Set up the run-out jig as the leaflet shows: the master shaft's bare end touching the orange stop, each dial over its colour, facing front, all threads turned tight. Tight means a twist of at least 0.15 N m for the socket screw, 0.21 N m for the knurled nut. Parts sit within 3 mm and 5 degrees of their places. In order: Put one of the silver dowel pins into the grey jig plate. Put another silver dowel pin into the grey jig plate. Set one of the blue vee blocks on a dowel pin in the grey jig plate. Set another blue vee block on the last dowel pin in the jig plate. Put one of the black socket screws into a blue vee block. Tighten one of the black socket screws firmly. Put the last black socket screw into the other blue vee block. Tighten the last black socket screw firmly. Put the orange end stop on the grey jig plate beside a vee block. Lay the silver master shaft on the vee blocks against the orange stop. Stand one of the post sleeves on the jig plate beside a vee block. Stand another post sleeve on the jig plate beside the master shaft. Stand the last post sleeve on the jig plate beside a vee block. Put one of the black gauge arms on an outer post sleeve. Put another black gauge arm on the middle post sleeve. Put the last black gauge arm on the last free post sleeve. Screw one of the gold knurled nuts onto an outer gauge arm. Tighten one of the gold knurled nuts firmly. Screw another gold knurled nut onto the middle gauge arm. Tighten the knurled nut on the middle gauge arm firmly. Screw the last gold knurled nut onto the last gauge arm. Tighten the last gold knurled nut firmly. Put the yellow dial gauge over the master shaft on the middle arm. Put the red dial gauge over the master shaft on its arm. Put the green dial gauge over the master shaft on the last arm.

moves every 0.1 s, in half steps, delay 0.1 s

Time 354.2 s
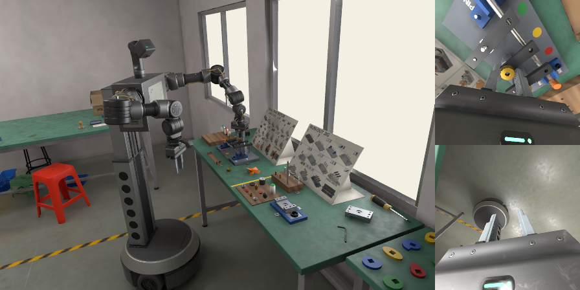C521 R446656565500600500466500406041e401572528 L527684725500600500408500539033e495579765

L500502500500376500500
L500500500500376500500
L500500500500376500500
L500500500500376500500
L498500502500376500500e500520508
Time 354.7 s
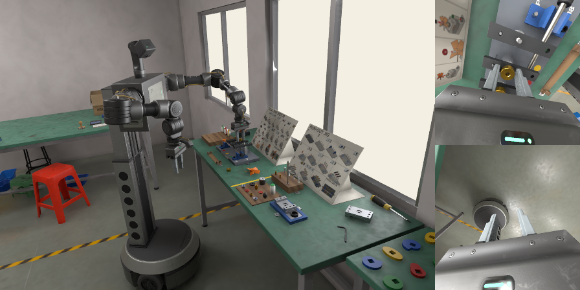C521 R446656565500600500466500406041e401572528 L527684725500600500422500438033e495587769

L500500502502378500500
L500500500502378500500
L500500498500378500500e498516504
L498500500500376500500e498506504
L500500500500376500500e500498500
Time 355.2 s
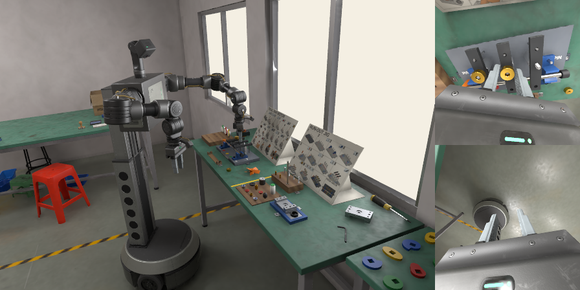C521 R446656565500600500466500406041e401572528 L527684725500600500517500401033e494590770

L500500500500376500500e500500500
L500500500500378500500e502498498
L500498500500378500500
L498500500500378500500e502496498
L500500500500376500500
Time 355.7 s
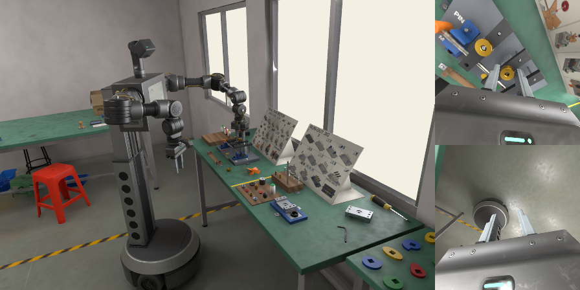C521 R446656565500600500466500406041e401571528 L527684725500600500595500468033e494591770

L500500500500378500500e504498496
L498502500500376500500e502500498
L500498500500378500500e502494498
L500498500500376500500
L500500500500378500500e502502498
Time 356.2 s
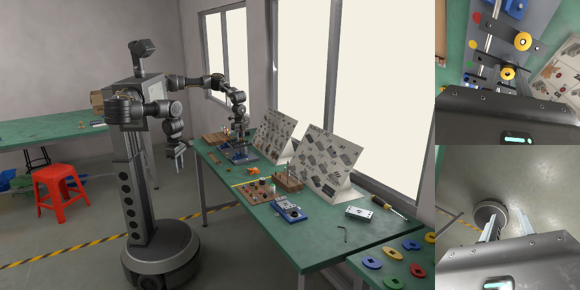C521 R446656565500600500466500406041e401572528 L527684725500600500573500568033e494591770

L500500502500376500500
L500498500500386500467e500508500
L498500502500424500500
hold
hold
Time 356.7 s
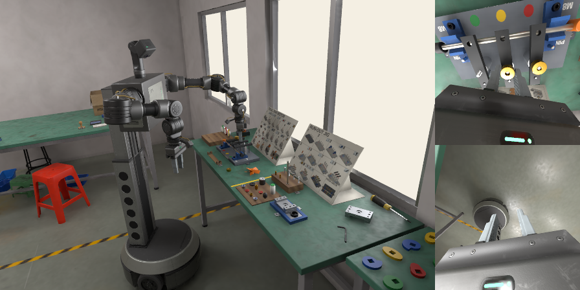C521 R446656565500600500466500406041e401571528 L527684726500600500495500600027e494592770

hold
hold
hold
L498502500500544502500
L498502500500586502500
L498502500500610500500e504476494
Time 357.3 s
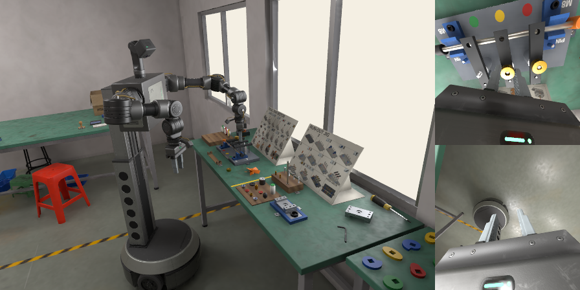C521 R446656565500600500466500406041e401571528 L527684726500600500522500597027e494591770

L498502500500612500500
L498500500500612502500
L500500500500612502500
L500500500500610500500
L500500502500610500500e504476492
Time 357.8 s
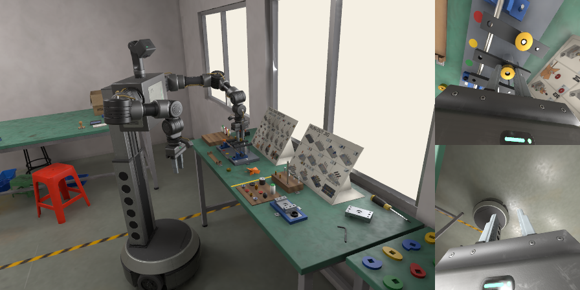C521 R446656565500600500466500406041e401571528 L527684725500600500593500536027e495586768

L500500502500612500500
L500500502500612500500e501472484
L500500502500612500500
L500500502500612500500e502484494
L502500502500612500500
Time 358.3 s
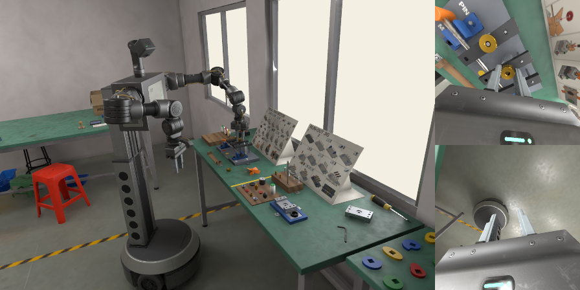C521 R446656565500600500466500406041e402571528 L527684725500600500582500443027e495580766

L502500502500610500500e500498500
L502500502500610500500e500500496
L502500500500612500500e500504500
L502500500500612500500
L502500500500612500500e500504498
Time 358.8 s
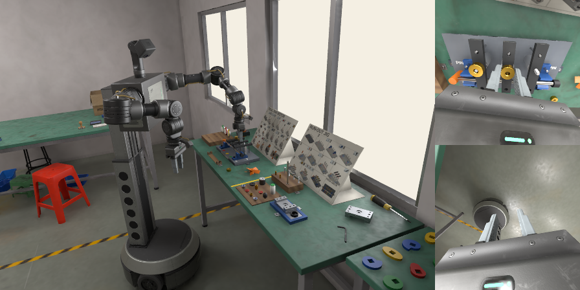C521 R446656565500600500466500406041e401571528 L527684726500600500500500400027e495579765

L502500500500612500500e500504502
L502500500500610500500e500504502
L502500500500612500500e500504502
L502500500500612500500
L502500498500614500500e502498502
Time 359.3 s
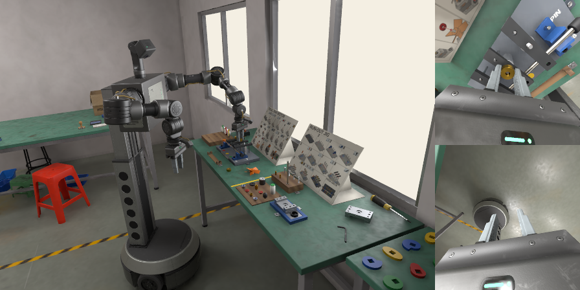C521 R446656565500600500466500406041e401572528 L527684726500600500418500443027e495580765

L502500498500612500500
L502500498498612500500e500500504
L500500498498612500500
L500500498500612500500e500500500
L500500498500604500510
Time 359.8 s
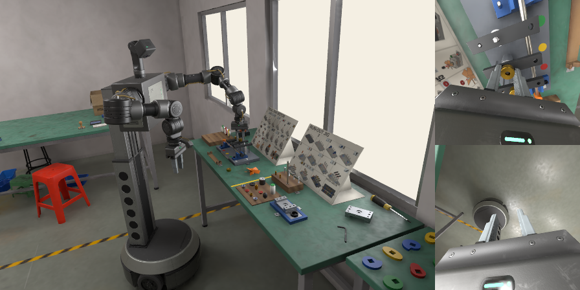C521 R446656565500600500466500406041e401571528 L527684726500600500407500537027e495579765

L500500498500568500506
L500498498500528500500
L500498500
hold
hold
hold
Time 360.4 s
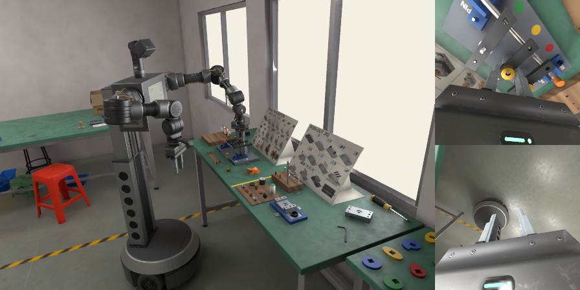C521 R446656565500600500466500406041e401571528 L527684725500600500422500563033e495578764

hold
L498502500500454500500
L498502500500406500500
L500502502500382500500
L500500500500380500500
L500500500500380500500
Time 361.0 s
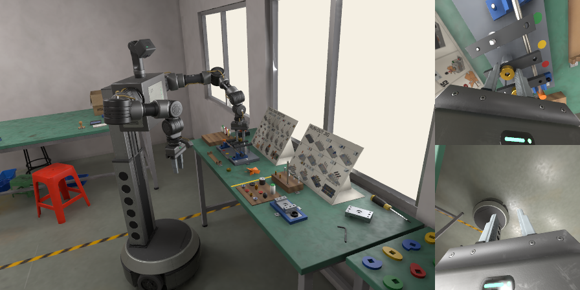C521 R446656565500600500466500406041e401571528 L527684726500600500400500507033e495583767

L500500500500380500500
L500500500500378500500
L500500500500380500500
L500500500500380500500
L500500500502380500500e496520504
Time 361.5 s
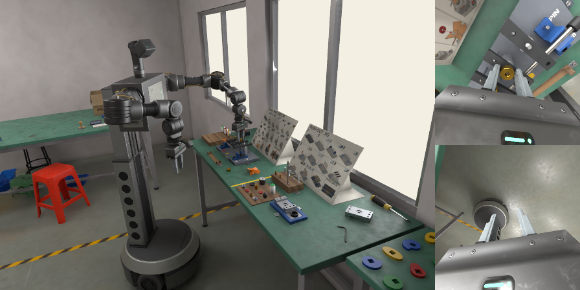C521 R446656565500600500466500406041e401571528 L527684726500600500444500417033e494590770

L500500500502380500500e498506500
L500500500500380500500e502498498
L500500500500380500500e500496500
L498500500500380500500e500500500
L500500500500380500500e502500498
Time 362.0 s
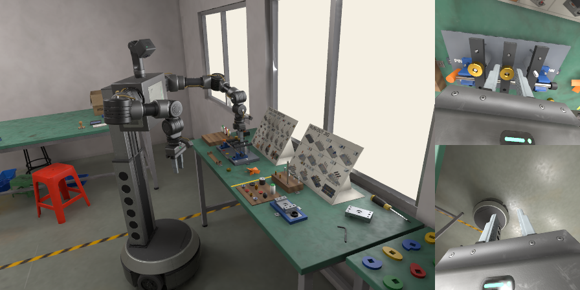C521 R446656565500600500466500406041e401572528 L527684726500600500544500410033e494591770

L500500500500380500500e500502500
L500502500500380500500e500500500
L500498500500380500500
L500498500500378500500e502498498
L498500502500378500500
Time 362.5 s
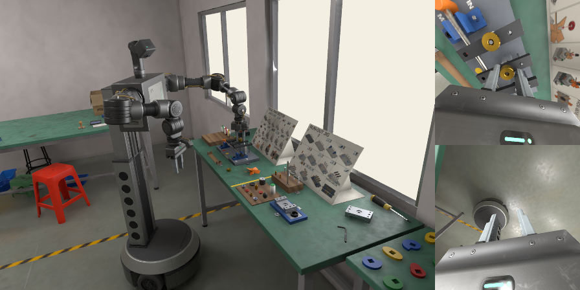C521 R446656565500600500466500406041e401572528 L527684725500600500600500493033e494591770

L500500500500380500500e502494496
L498502502500380502500
L502498500500380500500e502492496
L498502500500382500500
L500498498500382500500e502496498
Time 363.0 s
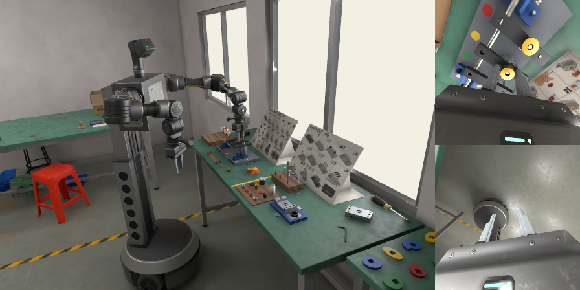C521 R446656565500600500466500406041e402571528 L527684726500600500555500583033e494591770

L498500502500388500467
L502498500500424500500
hold
L500500500500494500500
hold
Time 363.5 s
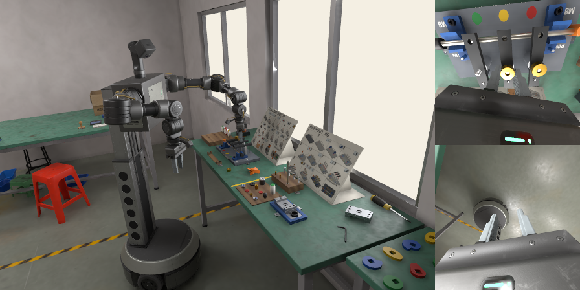C521 R446656565500600500466500406041e401572528 L527684726500600500494500600027e494592770

hold
hold
hold
L500500500500544500500e502486496
L500500500500588500500
L500500500500610500500
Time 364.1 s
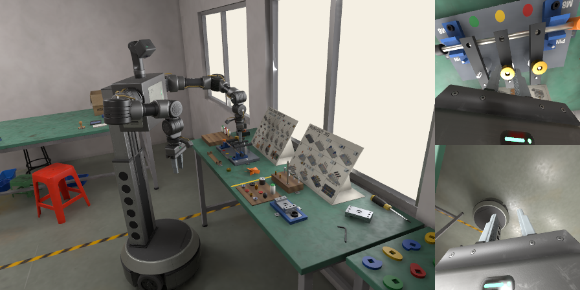C521 R446656565500600500466500406041e401572528 L527684726500600500523500597027e494590770

L500500500500610500500
L500500500500610500500e505474490
L500500500500612500500
L500500500500610500500
L500500500500610500500
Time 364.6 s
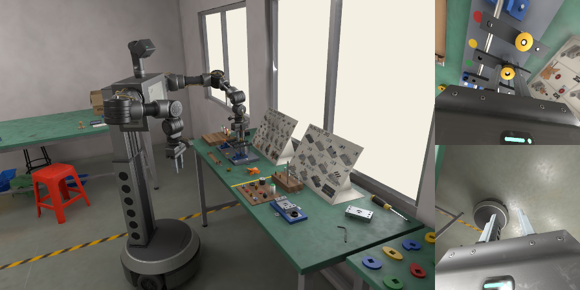C521 R446656565500600500466500406041e401572528 L527684725500600500593500537027e495585768

L500500500500612500500e503472488
L500500500500612500500
L500500500500614500500
L500500502500612500500e500492496
L500500500500610500500e500502502
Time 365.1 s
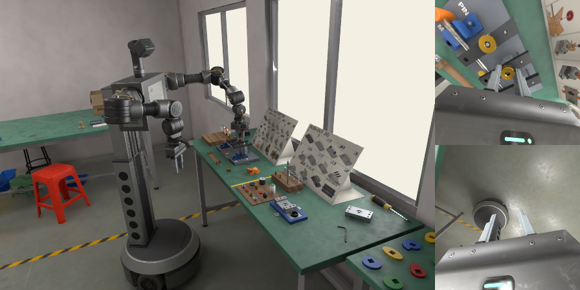C521 R446656565500600500466500406041e402571528 L527684725500600500582500443027e495579765

L502500500500610500500
L502500500500612500500e500504496
L502500500500612500500
L502500500500610500500e500502504
L502500500500610500500e500504502
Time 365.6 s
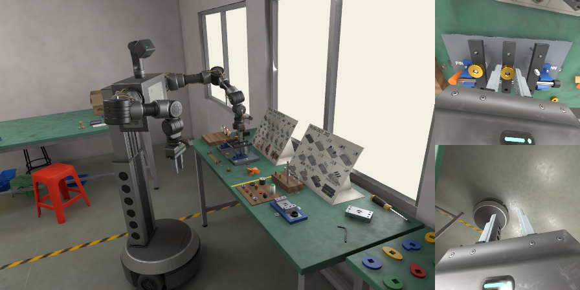C521 R446656565500600500466500406041e401571528 L527684726500600500500500400027e495579765

L502500500500612500500
L502500500500612500500e500502500
L502500500500612500500
L502500500500610500500e500504502
L502500498500610500500
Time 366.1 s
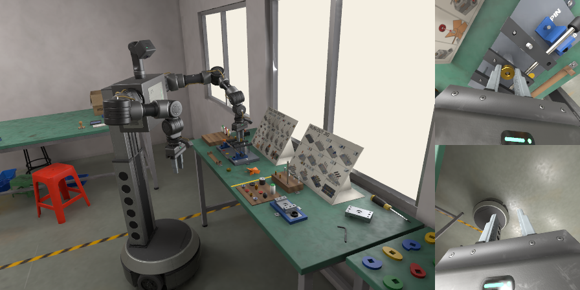C521 R446656565500600500466500406041e401572528 L527684726500600500417500444027e495580765

L502498498500610500500e500504502
L502498498500612500500
L500498498498610500500e500502504
L500498498498612500500
L500498498498606500510
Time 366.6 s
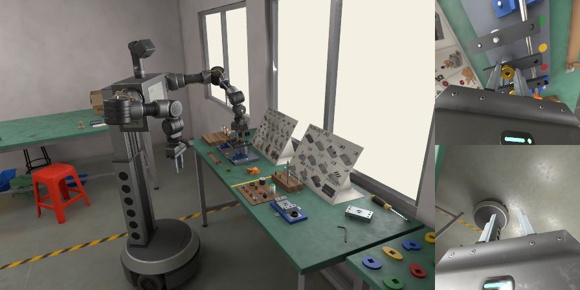C521 R446656565500600500466500406041e402570528 L527684726500600500407500536027e495579765

L500498498500570500506
hold
hold
L500500502
hold
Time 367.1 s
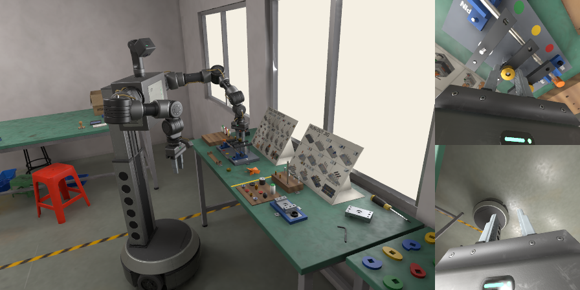C521 R446656565500600500466500406041e402571528 L527684725500600500422500563033e496577763

hold
hold
hold
hold
hold
L500502502500454500500
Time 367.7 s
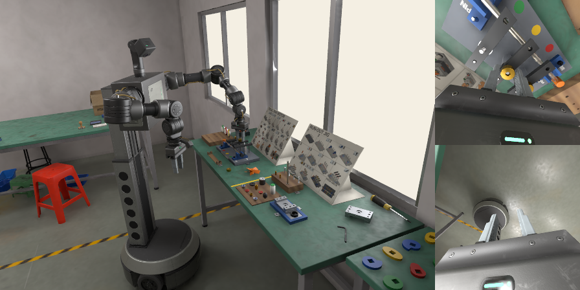C521 R446656565500600500466500406041e402571528 L527684725500600500422500563033e495577764

L500502500500408500500
L500502500500382500500
L500500500500380500500
L498500500500380500500
L500500500500380500500
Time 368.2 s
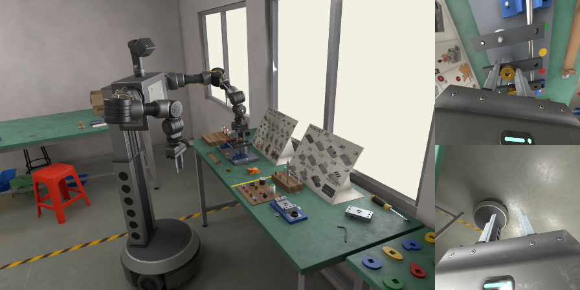C521 R446656565500600500466500406041e402571528 L527684726500600500401500485033e495584767

L500500500500382500500
L500500500500382500500
L500500500502380500500
L500502500502378500500e496522504
L500500500500380500500
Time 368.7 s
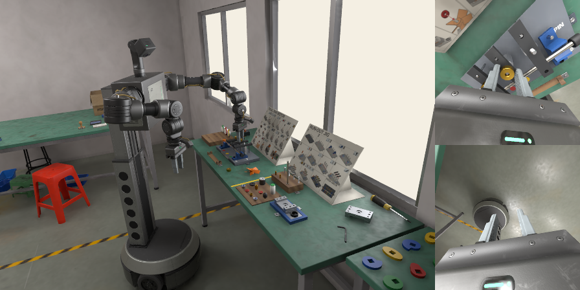C521 R446656565500600500466500406041e402571528 L527684725500600500463500407033e494590769

L498500500500380500500e498514504
L500498500500380500500e500502500
L500500500500380500500
L500500500500380500500e502500498
L498500500502380500500e500498498
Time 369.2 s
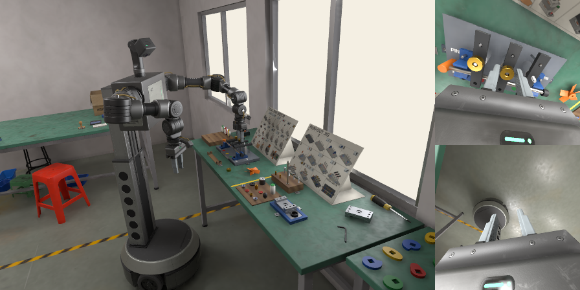C521 R446656565500600500466500406041e402571528 L527684725500600500562500421033e494593770

L500498500502380500500e502494496
L498502500500380500500e502502498
L500500500500380500500e500498500
L500500500500380500500e500502500
L500500500500378500500e500500500
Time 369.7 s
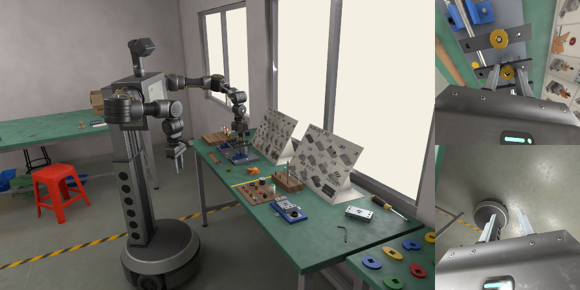C521 R446656565500600500466500406041e402571528 L527684726500600500599500514033e494592770

L500500500500378500500e500502500
L500500500500380500500e500498500
L500500500500382500500
L500498500500380500500e500500500
L498500502500386500467
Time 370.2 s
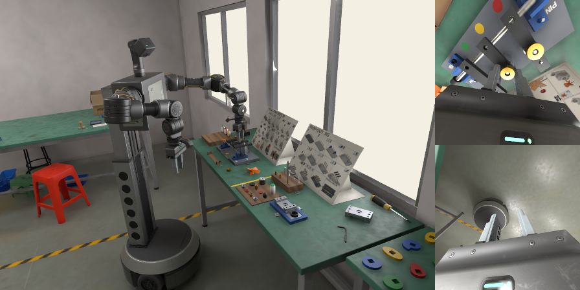C521 R446656565500600500466500406041e402571528 L527684725500600500538500593033e494593770

L500498500500426500500
L498502500500470500500
hold
hold
hold
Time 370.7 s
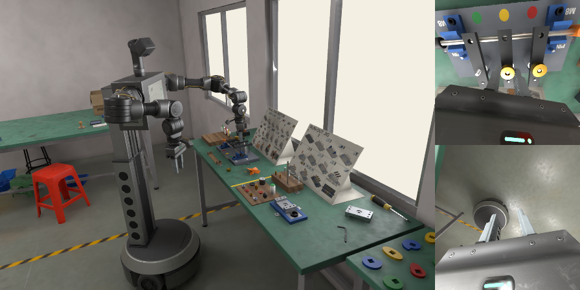C521 R446656565500600500466500406041e402570528 L527684726500600500494500600027e494594770

hold
L498502500500544500500e504486496
L498502500500588500500
L498502500500612500500
L498502500500612500500
L498500500500612500500e506476492
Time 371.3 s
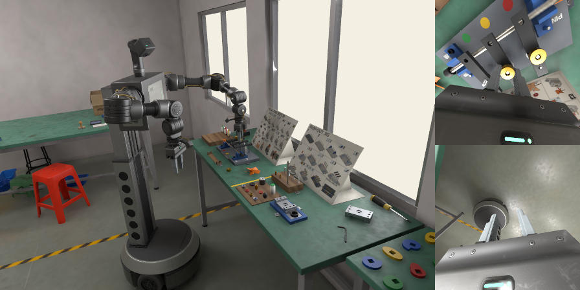C521 R446656565500600500466500406041e402571528 L527684725500600500557500582027e494590770

L498500500500612500500
L500500500500612500500
L500500502500612500500
L500500502500612500500e503472488
L500500502500612500500
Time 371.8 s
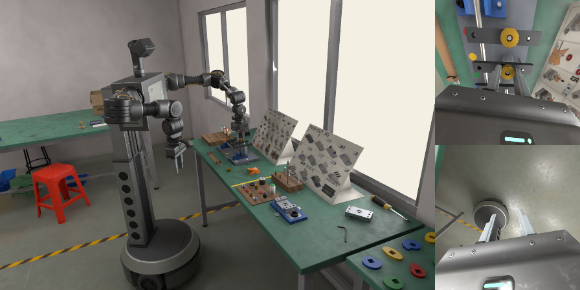C521 R446656565500600500466500406041e402571528 L527684725500600500600500499027e495584767

L500500502502612500500
L500500502502612500500
L502500502500612500500e502488494
L502500502500612500500e500498496
L502500502500610500500
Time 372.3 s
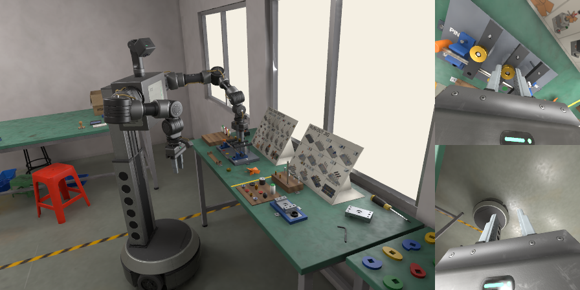C521 R446656565500600500466500406041e402571528 L527684725500600500555500416027e495580765

L502500502500610500500e500502500
L502500500500610500500
L502500500500610500500e500504498
L502500500500612500500
L502500500500612500500e500504502
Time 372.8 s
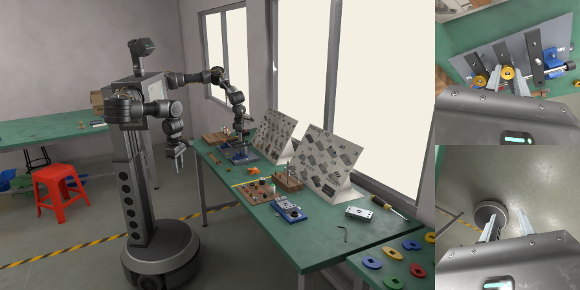C521 R446656565500600500466500406041e402570528 L527684726500600500462500407027e495579765

L502500500500612500500e500506504
L502500498500610500500
L502500498500612500500e502496498
L502500498500612500500
L502500498500614500500e500504502
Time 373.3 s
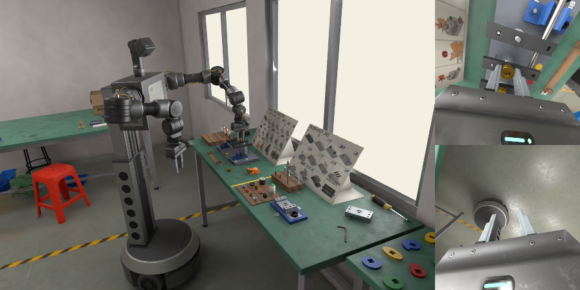C521 R446656565500600500466500406041e402571528 L527684726500600501402500479027e495579764

L502500498498612500500
L500500498498610500500e498506504
L500500498500604500510
L500500498500568500506
L500500498500528500500
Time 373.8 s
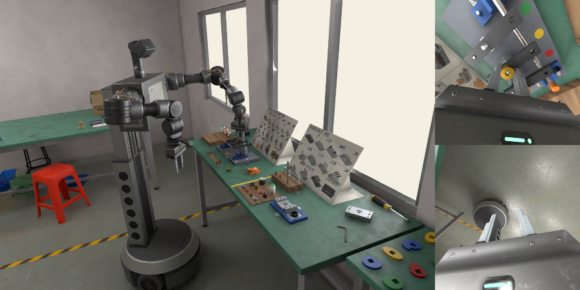C521 R446656565500600500466500406041e401571528 L527684725500600500421500561036e495578764

hold
hold
hold
hold
hold
L500500500500454500500
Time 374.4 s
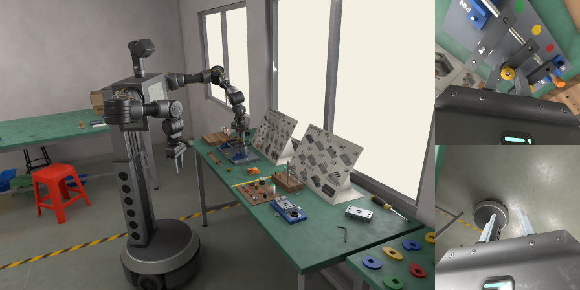C521 R446656565500600500466500406041e401571528 L527684725500600500422500563033e495578764

L500500500500408500500
L500502500500380500500
L498502500500380500500
L498500502500380500500
L500500500500382500500
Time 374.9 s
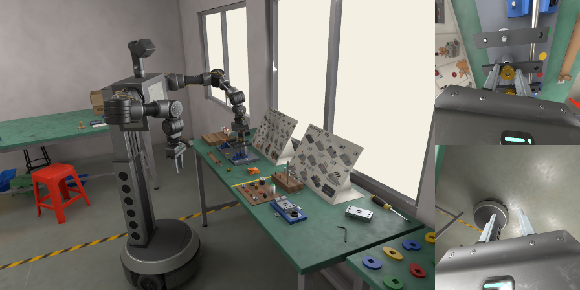C521 R446656565500600500466500406041e401571528 L527685726500600500403500475033e495585768

L500500500500380500500
L500500500500378500500
L500500500500378500500
L500500500500380500500e498516504
L500500500500380500500e500500500
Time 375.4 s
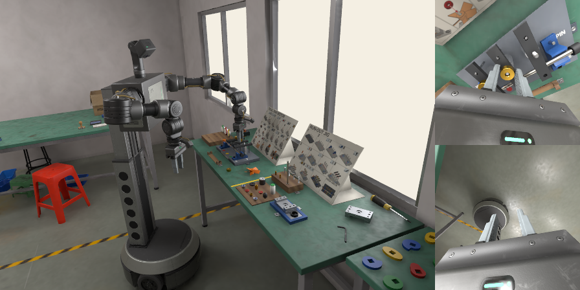C521 R446656565500600500466500406041e401571528 L527685725500600500473500404033e494591770

L500500500502380500500
L498500500502380500500e500500498
L498500500500382500500
L500500500500380500500e500496500
L500502502500380500500
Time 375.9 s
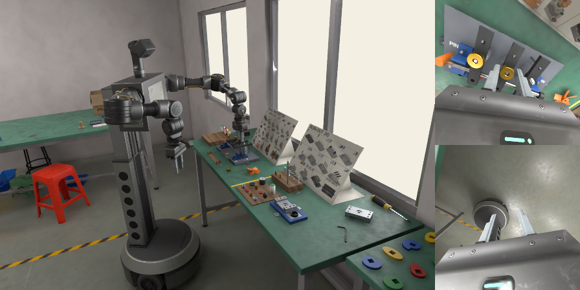C521 R446656565500600500466500406041e401571528 L527685726500600500570500429033e494592770

L502498500500380500500e502496498
L500500500500380500500e500500500
L500498498500380500500e502490496
L498500500500378500500
L500500500500380500500e500500500
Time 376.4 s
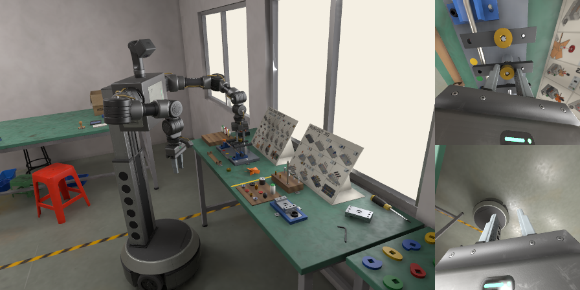C521 R446656565500600500466500406041e401571528 L527685725500600500597500525033e494591770

L500500502500380500500
L500498500500380500500e502496498
L498500500500380500500
L500500500500378500500e498506502
L498502502500388500467
